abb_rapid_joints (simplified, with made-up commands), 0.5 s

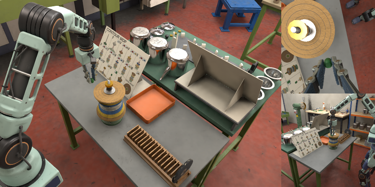R joints -5 36 22 94 -16 53 132, 525 190 260, 1 0 -100, -99 16 -1, 20. Torso joints 435. Base. Camera -34 -514 1046, 57 40 -71, 61 -79 4
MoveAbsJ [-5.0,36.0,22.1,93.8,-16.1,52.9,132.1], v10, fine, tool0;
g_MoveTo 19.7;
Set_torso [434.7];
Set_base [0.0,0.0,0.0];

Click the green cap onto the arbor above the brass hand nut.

MoveAbsJ [5.3,30.7,23.4,90.6,-13.5,61.2,120.8], v300, fine, tool0;
g_MoveTo 11.9;
Set_base [0.1,0.1,0.0];
